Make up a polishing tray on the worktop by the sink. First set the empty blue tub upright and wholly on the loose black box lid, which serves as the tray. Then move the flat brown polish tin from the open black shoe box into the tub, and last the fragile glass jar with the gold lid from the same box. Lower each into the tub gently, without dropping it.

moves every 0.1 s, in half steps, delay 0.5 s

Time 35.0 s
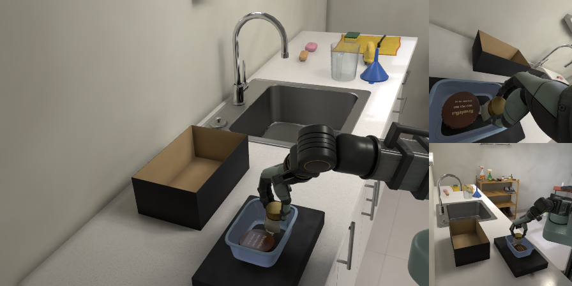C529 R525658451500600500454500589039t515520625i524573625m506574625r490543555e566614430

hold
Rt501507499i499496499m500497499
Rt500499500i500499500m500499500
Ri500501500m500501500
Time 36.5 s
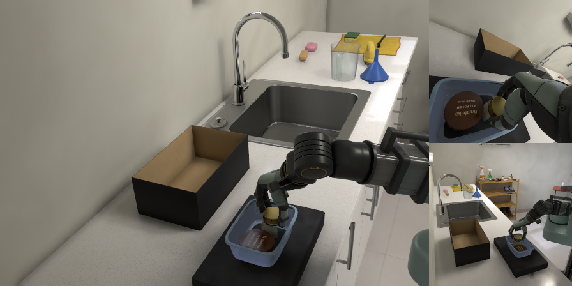C529 R524660451500600500454500589050t515514625i524579625m506579625r490543557e565616430

R506416501t500491500i500510500m500509500
R512394501t500489500i500511500m500510500
R522384500i500508500m500508500
R530386499
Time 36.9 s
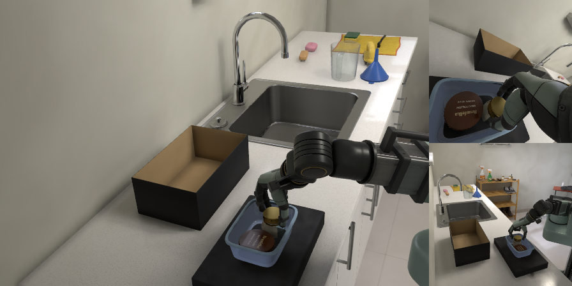C529 R524660451500600500454500589052t515513625i524580625m506581625r490540565e565615430

R532404499
R528430500
R520456500
hold
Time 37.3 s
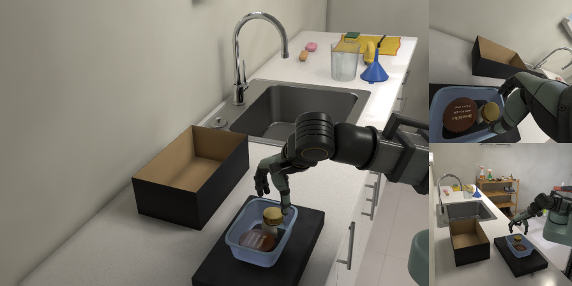C529 R525648451499600500454500589070t515504625i524590626m506590625r490540566e565606430

hold
hold
hold
hold
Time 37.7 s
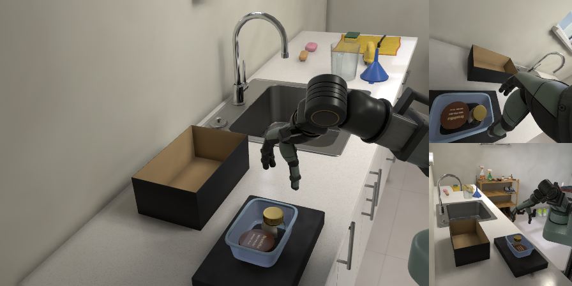C529 R529632450499600500454500589079t515500625i524594626m506594625r490540566e568593429

hold
hold
hold
hold
